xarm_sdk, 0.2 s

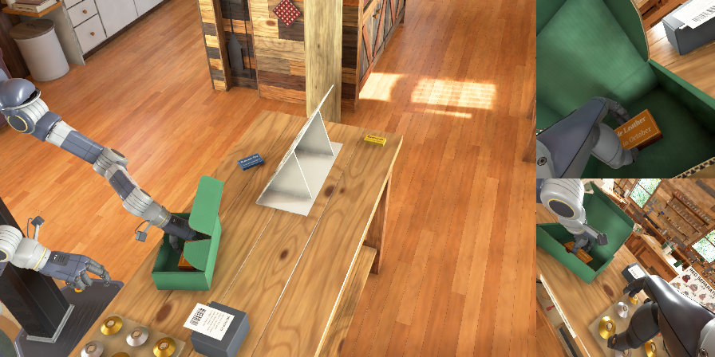R 450 -257 172, 14 3 -99, 98 17 14, 82, tips 15 -2 124, 24 95 126, 6 95 126, -10 40 66, -21 40 59. L 630 -16 34, 3 0 -100, -100 -8 -3, 48, tips 14 -13 124, 24 -76 125, 7 -76 126, -10 -43 55, -22 -42 51. Base. Camera 1132 -908 1169, -18 73 -66, 98 17 -9
right.set_servo_cartesian([449.6, -256.6, 172.4, 172.0, -0.1, 99.8])
right.set_gripper_position(722)
right.move_thumb(15.4, -1.8, 124.3)
right.move_index(23.7, 94.6, 125.8)
right.move_middle(5.9, 94.9, 125.8)
right.move_ring(-9.8, 40.0, 65.9)
right.move_little(-21.1, 39.6, 59.0)
left.set_servo_cartesian([630.2, -16.0, 33.5, -178.2, 0.1, -85.2])
left.set_gripper_position(425)
left.move_thumb(14.2, -13.1, 124.4)
left.move_index(24.0, -75.8, 125.2)
left.move_middle(6.7, -76.4, 125.7)
left.move_ring(-10.0, -43.1, 55.5)
left.move_little(-22.0, -41.5, 50.6)
base.move(0.0, 0.0, 0.0)

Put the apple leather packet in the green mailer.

right.set_servo_cartesian([449.6, -256.7, 172.4, 172.0, -0.1, 99.8])
right.set_gripper_position(723)
right.move_thumb(15.5, -1.8, 124.4)
right.move_middle(5.9, 95.0, 125.8)
right.move_ring(-9.9, 40.2, 65.4)
right.move_little(-20.9, 39.6, 59.1)
left.set_servo_cartesian([630.3, -15.9, 33.6, -178.2, 0.1, -85.2])
left.set_gripper_position(475)
left.move_thumb(14.2, -9.6, 124.4)
left.move_index(24.0, -79.3, 125.2)
left.move_middle(6.7, -79.9, 125.7)
left.move_ring(-10.2, -42.9, 55.6)
left.move_little(-21.5, -41.6, 51.0)
base.move(-0.1, -0.2, 0.0)
